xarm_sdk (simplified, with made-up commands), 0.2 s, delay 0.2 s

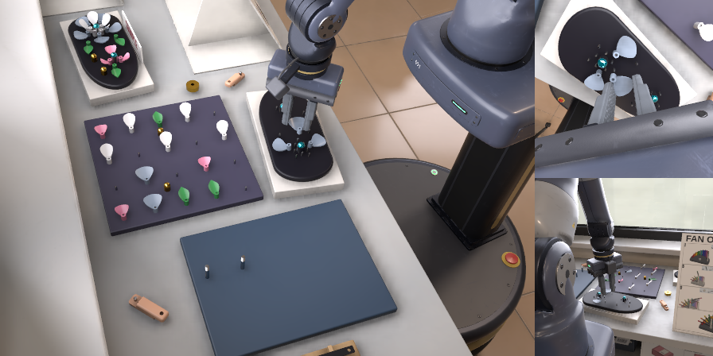R 425 -26 73, -1 -4 -100, 70 -72 2, 26. Base. Camera 863 580 815, -35 -53 -77, -88 47 7
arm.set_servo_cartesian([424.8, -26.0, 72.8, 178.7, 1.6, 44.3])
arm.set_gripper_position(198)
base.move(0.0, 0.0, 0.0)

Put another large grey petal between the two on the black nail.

arm.set_servo_cartesian([424.6, -26.2, 68.0, 178.6, 1.2, 43.1])
arm.set_gripper_position(4)
base.move(0.1, 0.2, 0.0)
